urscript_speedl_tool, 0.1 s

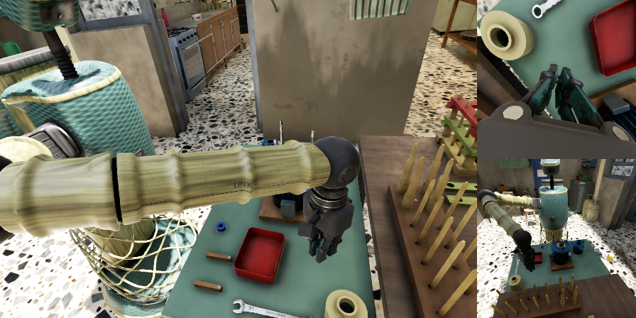R 120 503 355, -1 100 0, -48 0 88, 8. Camera 597, -7 57 82, 99 13 0

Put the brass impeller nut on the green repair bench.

speedl(in_tool([0.002, 0.000, 0.185, -0.01, 0.02, 0.47]), a=5)
rq_move(255)
